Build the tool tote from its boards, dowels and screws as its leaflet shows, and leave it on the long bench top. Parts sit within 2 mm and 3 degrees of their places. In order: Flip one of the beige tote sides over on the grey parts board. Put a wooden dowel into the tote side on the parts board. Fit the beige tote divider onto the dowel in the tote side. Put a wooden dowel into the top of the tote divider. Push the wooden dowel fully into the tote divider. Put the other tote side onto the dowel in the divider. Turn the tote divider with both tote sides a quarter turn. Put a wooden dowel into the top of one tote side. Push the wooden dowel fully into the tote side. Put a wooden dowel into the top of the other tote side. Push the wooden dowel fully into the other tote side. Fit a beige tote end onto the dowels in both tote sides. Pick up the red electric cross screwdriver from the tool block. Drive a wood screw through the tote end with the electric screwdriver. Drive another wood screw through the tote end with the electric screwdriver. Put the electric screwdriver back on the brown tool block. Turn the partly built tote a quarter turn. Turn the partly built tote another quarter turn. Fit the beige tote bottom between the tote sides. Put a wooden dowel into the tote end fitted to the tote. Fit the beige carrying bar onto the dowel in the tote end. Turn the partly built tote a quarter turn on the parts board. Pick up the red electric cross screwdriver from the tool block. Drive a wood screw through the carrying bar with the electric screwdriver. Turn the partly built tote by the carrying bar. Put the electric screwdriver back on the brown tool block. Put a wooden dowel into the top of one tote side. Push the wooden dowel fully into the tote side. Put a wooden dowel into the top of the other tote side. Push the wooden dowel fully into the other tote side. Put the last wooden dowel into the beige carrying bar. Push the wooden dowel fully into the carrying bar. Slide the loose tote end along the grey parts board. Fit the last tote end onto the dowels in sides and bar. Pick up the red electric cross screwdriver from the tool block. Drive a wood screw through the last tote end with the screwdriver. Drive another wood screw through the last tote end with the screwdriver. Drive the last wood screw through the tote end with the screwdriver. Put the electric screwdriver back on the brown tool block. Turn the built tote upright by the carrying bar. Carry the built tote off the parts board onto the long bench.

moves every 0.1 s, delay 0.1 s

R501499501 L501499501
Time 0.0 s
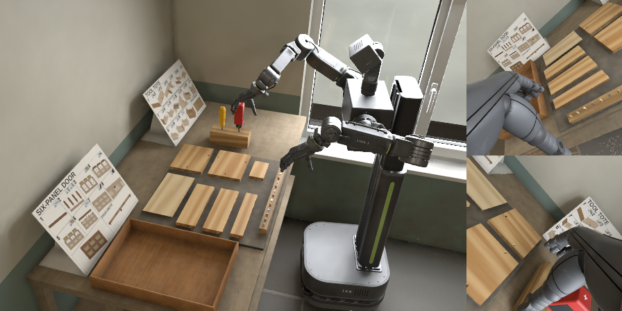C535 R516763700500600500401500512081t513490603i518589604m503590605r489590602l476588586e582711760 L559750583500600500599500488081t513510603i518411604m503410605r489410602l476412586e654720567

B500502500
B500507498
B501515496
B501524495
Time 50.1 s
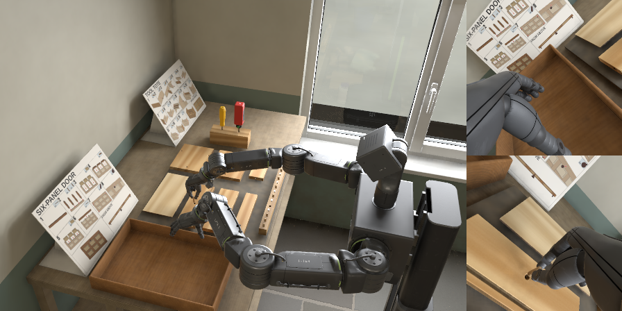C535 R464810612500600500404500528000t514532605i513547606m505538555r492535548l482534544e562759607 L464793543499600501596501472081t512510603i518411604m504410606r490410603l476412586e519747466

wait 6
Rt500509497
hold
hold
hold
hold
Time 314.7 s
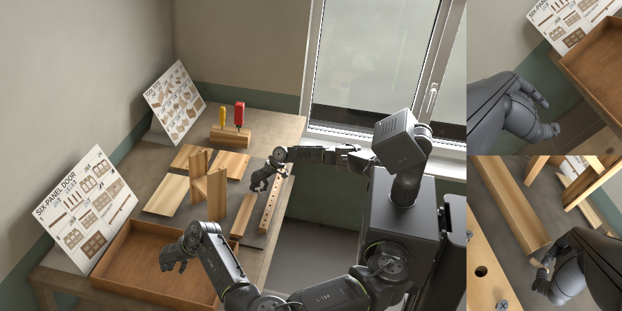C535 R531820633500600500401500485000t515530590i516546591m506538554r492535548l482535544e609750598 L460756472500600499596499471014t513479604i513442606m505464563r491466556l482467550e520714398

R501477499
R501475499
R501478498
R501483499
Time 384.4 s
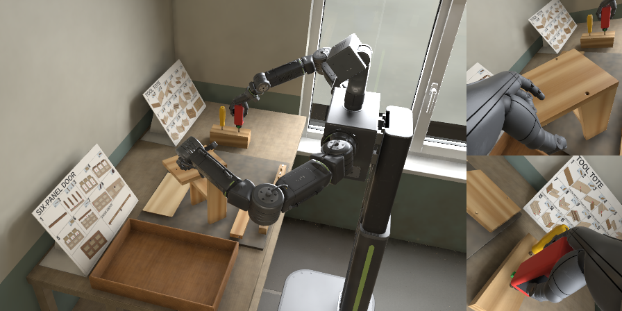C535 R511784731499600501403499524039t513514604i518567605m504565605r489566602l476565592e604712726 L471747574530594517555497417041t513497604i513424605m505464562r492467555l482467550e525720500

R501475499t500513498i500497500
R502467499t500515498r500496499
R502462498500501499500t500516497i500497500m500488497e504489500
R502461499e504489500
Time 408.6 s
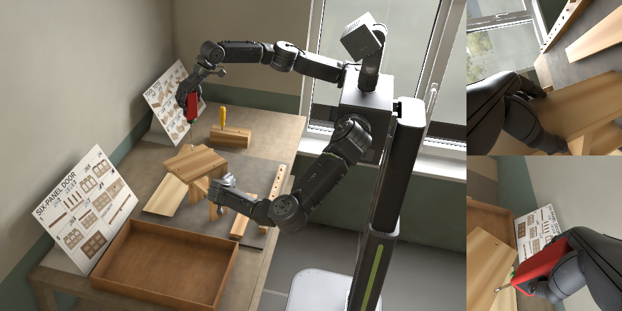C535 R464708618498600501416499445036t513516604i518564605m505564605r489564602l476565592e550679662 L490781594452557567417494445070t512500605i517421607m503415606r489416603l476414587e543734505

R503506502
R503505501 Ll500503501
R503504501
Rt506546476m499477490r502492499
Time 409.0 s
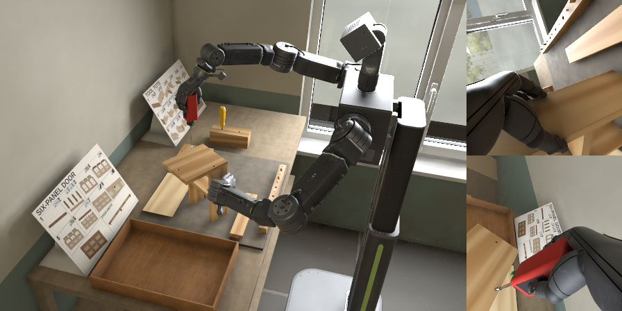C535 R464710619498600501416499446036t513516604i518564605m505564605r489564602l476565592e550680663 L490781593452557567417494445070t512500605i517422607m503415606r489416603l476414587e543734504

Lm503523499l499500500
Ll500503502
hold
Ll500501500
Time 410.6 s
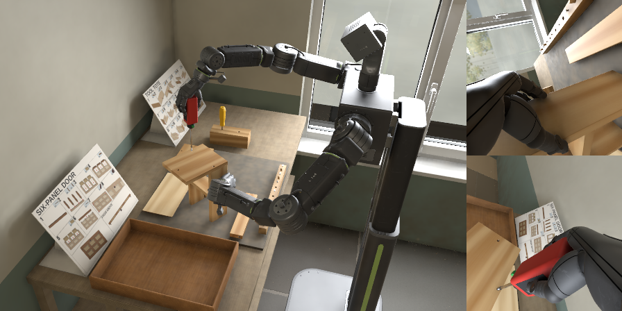C535 R464713618498600501416499445035t514516604i517564605m502564605r489563602l476565592e550682663 L490781593452557567417494445069t513501605i517422607m503415606r489417603l477416588e543734505

hold
hold
Rt503546475 Lt501444484i499525499m502523499l498503502
R501503501
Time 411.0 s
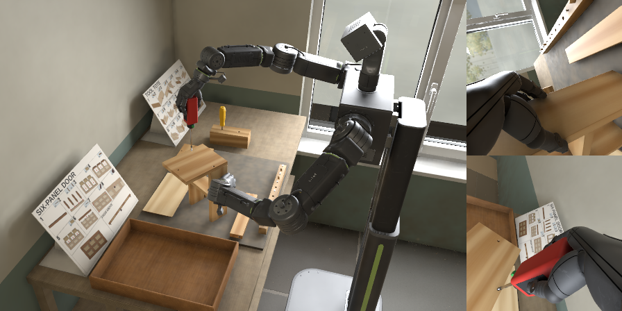C535 R464713618498600500416499445035t513516604i517564605m502564605r489564602l476565592e550682664 L490781593452557567417494445069t513500605i516422607m503415606r489417603l477416588e543734505

R501505501
R502508501
R502511502 Ll500502501
R501512502
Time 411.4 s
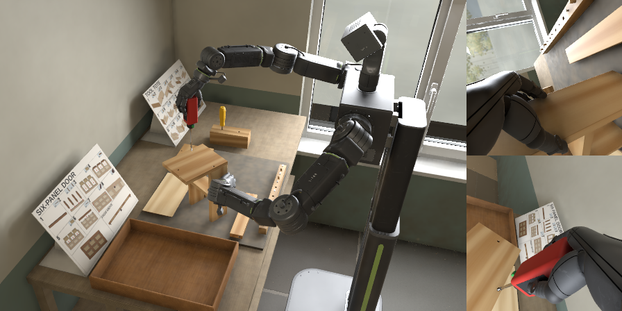C535 R464713618498600500416498445035t513516604i517564605m502564605r489564602l476565592e550682664 L490781593452557567417494445069t512501605i517423607m503415606r489417603l476415588e543734505

R500512502t507547474i500477493m502483495r501493499
R499513502 Lt506444480i500514498m499518498r502509501l500503502
R499514503 Lt505451487i501506500m499515499r502507501
Lt504461492i500499500m499513499r502507502l500502501
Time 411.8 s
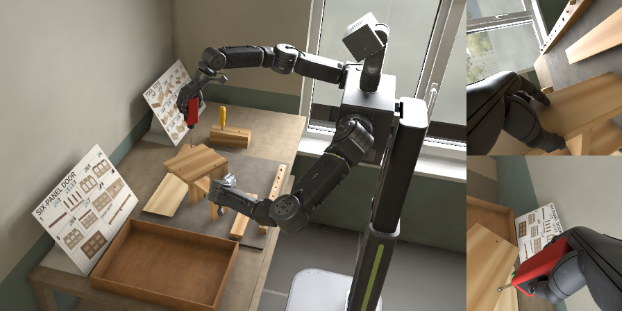C535 R464713618497600500416498445035t513516604i518564605m503564605r489564602l476565592e550683664 L490781593452557567417494445056t511495605i516439607m505415606r488411602l477416588e543734505

R500514502 Lt499523503i501487499m499507499r500517500l500509503
Lt497540508i501485498m499499500r500509499l500508503
R499499501500500500500 Lt498539505i501484498m500493500r500500499l500501500
R499499501 Lt498534501i500488499m500491500
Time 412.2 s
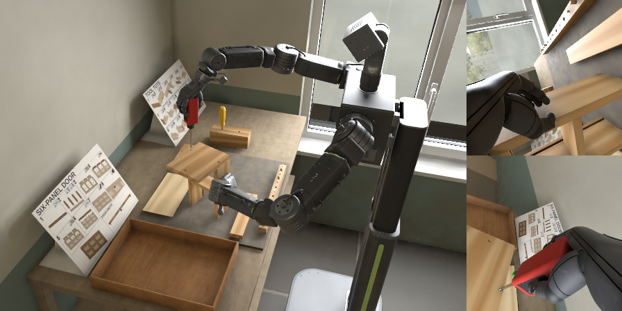C535 R465714618497600501416498445036t512517604i518564605m503565605r489565602l476565592e550683664 L491781593452557567417494445028t514473602i517434606m503431605r490428603l477424591e543734505

Lt497525498l500496499
Lt498508499r499498500
Lt500496500r499500500
L502499501t500492501r499501500
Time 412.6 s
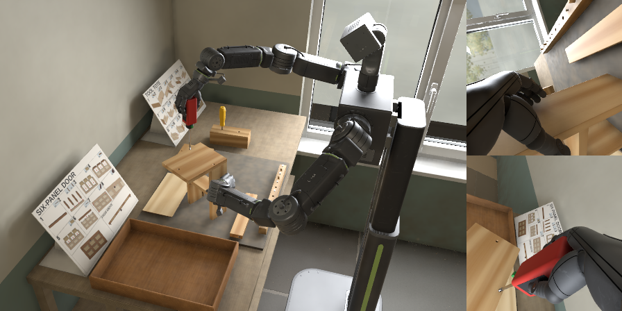C535 R463714618497600501417498445036t512516604i519564605m503565605r489565602l476565592e550683664 L489782593452557567417495445073t512508604i517422605m504422605r490420602l476420590e543734505

hold
R502503501 Lr499501500
R502506501
R503509501 Lr499501500
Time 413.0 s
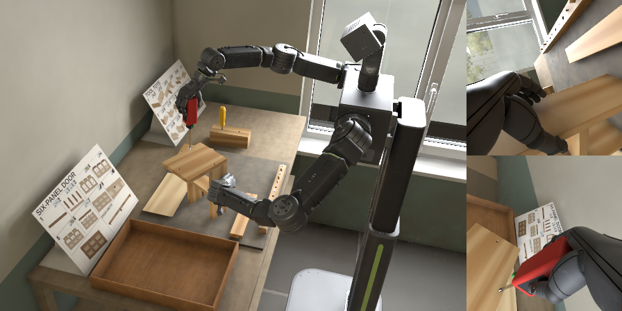C535 R464714618497600501417498445036t512516604i519564605m503565605r489565602l476565592e550683665 L490782593452557567417494445066t513500604i517422605m504422605r490421602l477421590e543734505

R502511501
R501512501
R500513501
R499514501
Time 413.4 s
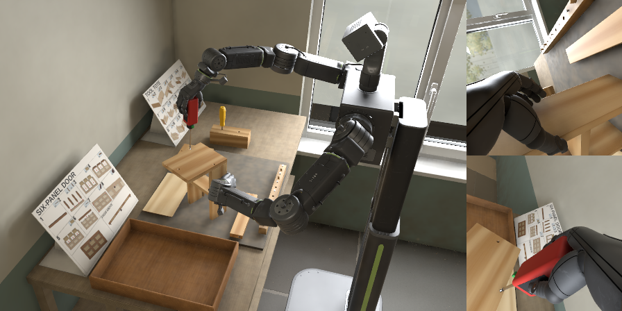C535 R464714618496600501417497445036t512517604i518564605m503565605r489565602l476565592e550683665 L490781593452557567417494445066t513500605i517422605m503422605r489421602l477421590e543734505

hold
R499514502
R499514502
R499514502
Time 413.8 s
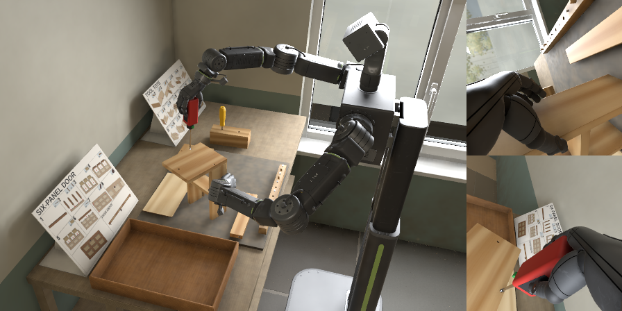C535 R464714618495600501417497445036t511516604i519564605m503565605r489565602l476565592e550683665 L490781593452557567417494445066t513500605i517422605m504422605r489421602l477421590e543734505

R499514502
R499514502
hold
R499514502
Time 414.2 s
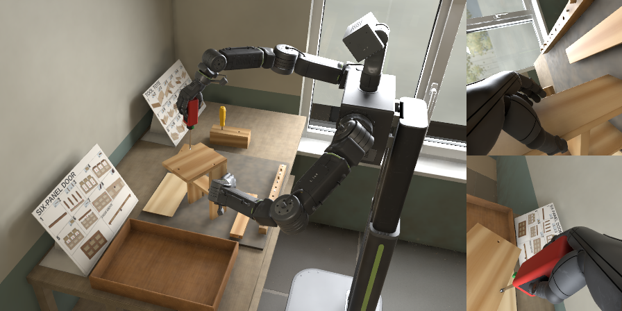C535 R464715618496600501417497445036t511517604i519564605m503565605r489565602l476565592e550684665 L490781593452557567417494445066t513500605i517422605m503422605r489421602l477421590e543734505

hold
hold
hold
hold
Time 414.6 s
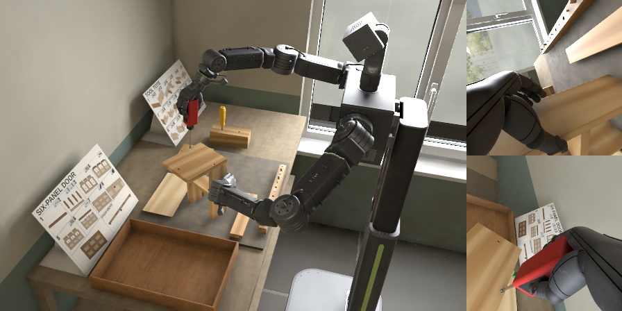C535 R464715618496600501417497444036t511517604i519564605m503565605r489566602l476565592e550684665 L490781593452557567417494445066t513500605i517422605m503422605r489421602l477421590e543734505

hold
Lr501500500
hold
hold
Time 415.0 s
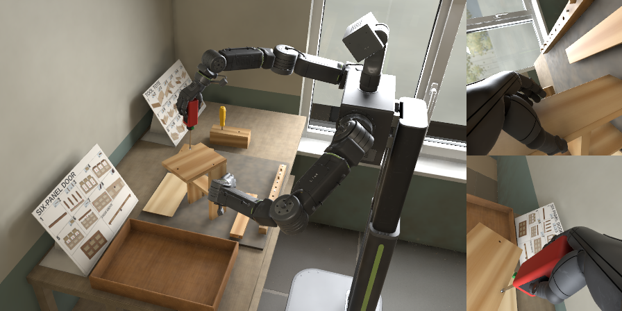C535 R464715618496600501417497444036t510517604i519564605m504565605r489566602l476565592e550684665 L490781593452557567417494445065t513500605i517422605m503422605r489422602l477421590e543734505

R500512502
R500513502
R500513503 Lr499499500
hold
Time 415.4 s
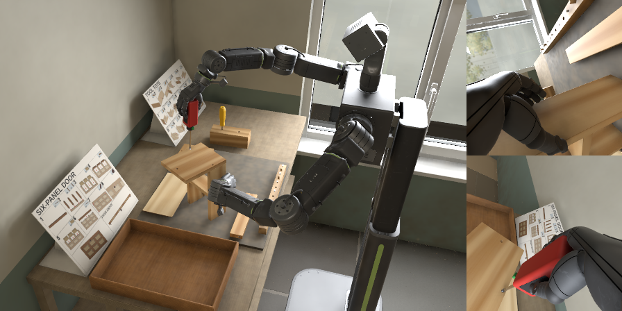C535 R464716618496600501417497444036t510517604i519564605m504565605r489566602l476565592e550684665 L490781593452557567417494445065t513500605i517422605m503422605r490422602l477421590e543734505

R499513503t509546475r500492499
R499514502
Lr500501500
Lt500498500
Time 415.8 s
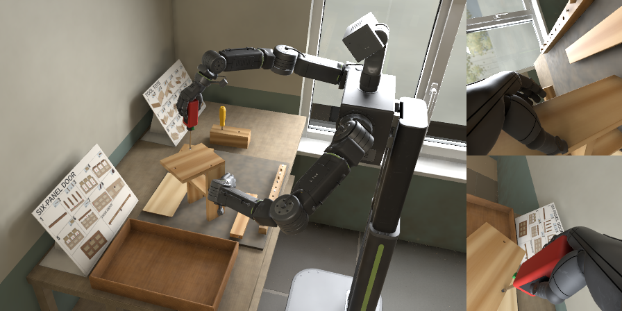C535 R464716618496600501417497444036t509517603i519564605m504565605r489566602l476565592e550684665 L490781593452557567417494445067t512501604i517422605m503422605r489421602l477421590e543734505

Lt500497500
R499514503
Lt500499500
R499514502
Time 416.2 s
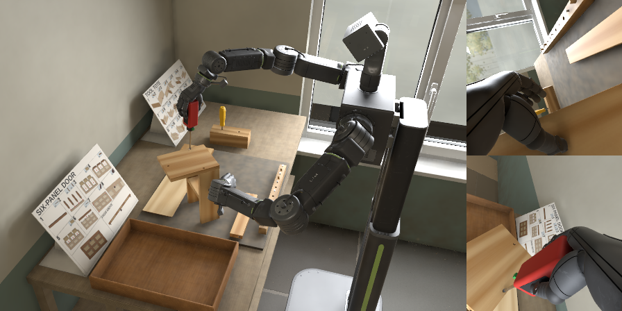C535 R464716618496600501417497444035t509517603i519564605m504566605r489566602l476565592e550685665 L490781593452557567417494445066t513500604i517422605m503422605r489422602l477421590e543734505

hold
R500514500
hold
Lt499498501
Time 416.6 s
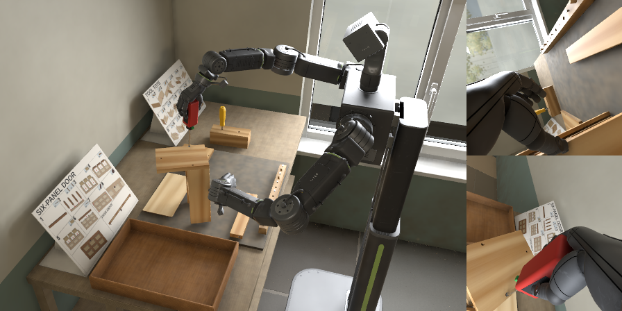C535 R465717618495600502417497445035t507516603i518563605m503565605r488566602l476565592e550684665 L490781593452557567417494445066t513501604i517422605m503422605r489422602l477421590e543734505

hold
Lt498497501
hold
Lt498497500
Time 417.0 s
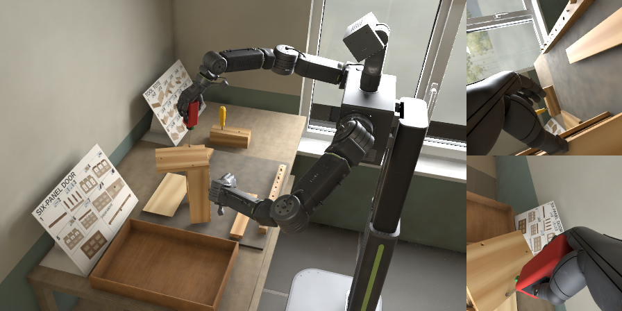C535 R465717618495600503416497445035t507516603i518563605m503565605r488566602l476565592e550684665 L490781593452557567417494445066t513500605i517422605m503422605r489422602l477421590e543734505

hold
hold
hold
hold
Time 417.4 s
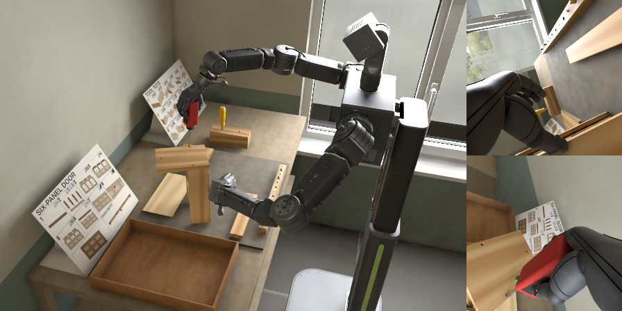C535 R465717618495600503416498445035t507516603i518563605m503565605r488566602l476565592e550684665 L490781593452557567417494444065t513500605i517422605m504422605r489422602l477421590e543734505

hold
Lt499498499
Lt500501500
Lt501502500
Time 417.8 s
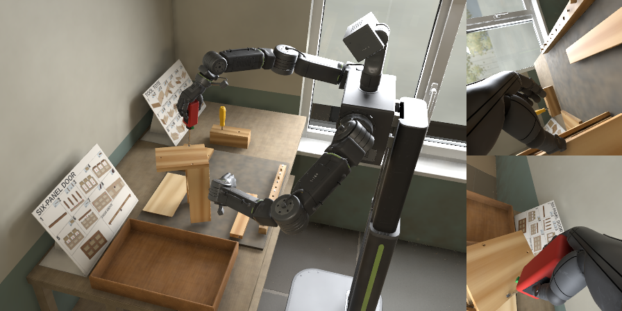C535 R465717618495600503416498445035t506516603i518563605m503565605r488566602l476565592e550684665 L490781593452557567417494445063t512498605i517422605m504422605r489422602l477421590e543734505

R498514501
hold
R498515501
hold
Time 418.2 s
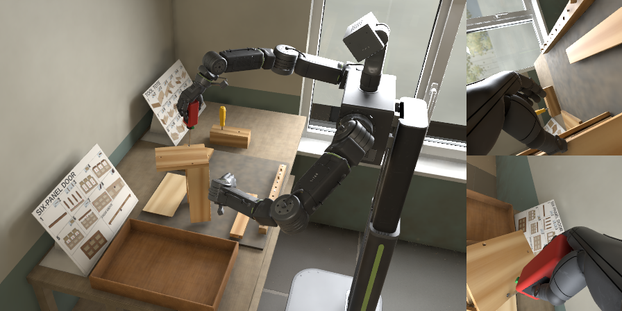C535 R465717618496600504416498445035t507515603i518562605m503564605r488565602l476565592e550684665 L490781593452557567417494445065t512500605i517422605m503422605r489422602l477421590e543734505

R499514500
hold
R500513500
hold
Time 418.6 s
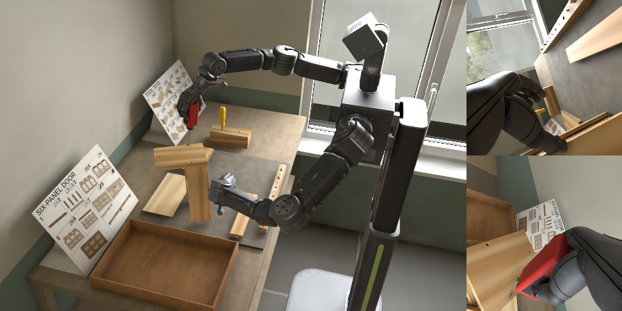C535 R464718618496600504416499445036t508515603i518562605m503564605r488565601l476565592e550685665 L490781593452557567417494445065t512500605i517422605m504422605r489422602l477421590e543734505

R499514500
hold
R499514501
R499512501
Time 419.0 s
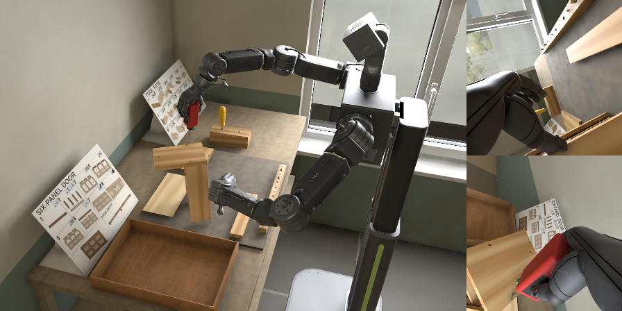C535 R465718618496600504416499445036t509515603i518562605m503564605r488564601l476565592e549685665 L490781593452557567417494445065t512500605i517422605m504422605r489422602l477421590e543734505

R501508501
R504508500
R505509499
R503510499
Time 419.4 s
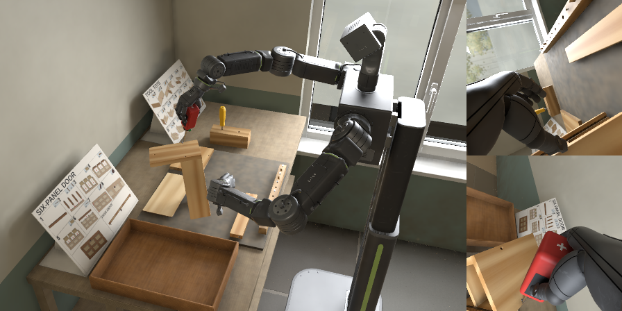C535 R463721619496600504416498445036t509515603i518563605m503564604r488565601l476565592e550686666 L489782594452557567417495445065t512500605i517422605m503422605r489422602l477421590e543734505

R501510500
R501510500
R502508500
hold
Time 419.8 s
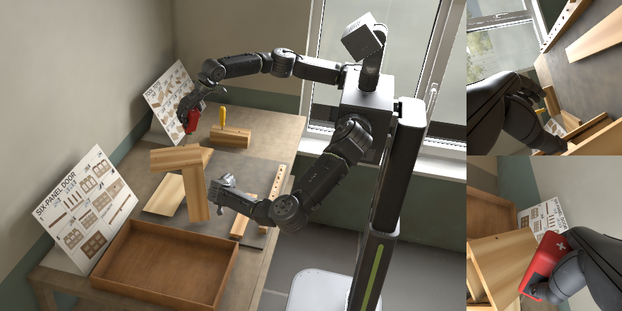C535 R464725618496600503416498445036t511515604i519563605m503564605r489564602l476565592e549688667 L489782593452557567417495445065t512500605i517422605m504422605r489422602l477421590e543734505

hold
hold
Rt506548475r501493499
hold
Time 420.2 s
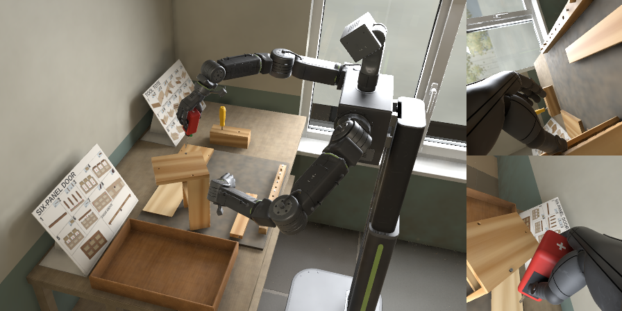C535 R464725618497600501416498445036t512515604i519563605m503564605r489564602l476565592e549689668 L490781593452557567417494445065t512499605i517422605m503422605r489422602l477421590e543734504

hold
R502496501
R503492501
R503485501
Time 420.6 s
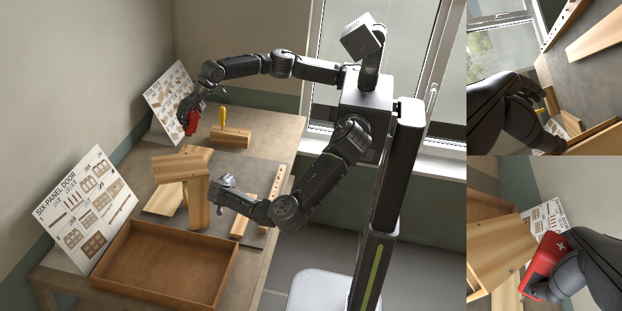C535 R464726618497600501416498445036t511515604i519563605m503564605r489564602l476565592e549689668 L489782593452557567417495445065t512499605i517422605m503422605r489422602l477421590e543734505

R503480500
R502475500
R502473501
R502472501
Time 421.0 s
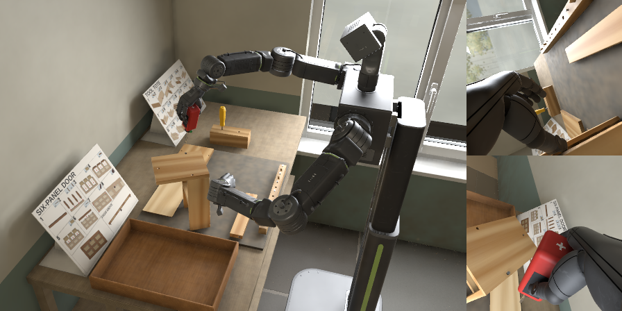C535 R464720618497600501416498445036t511515604i519563605m503564605r489564602l476565592e550686666 L490782593452557567417494445065t512499605i517422605m503422605r489422602l477421590e543734505

R503475501t505548475
R503479501
R503485501
hold
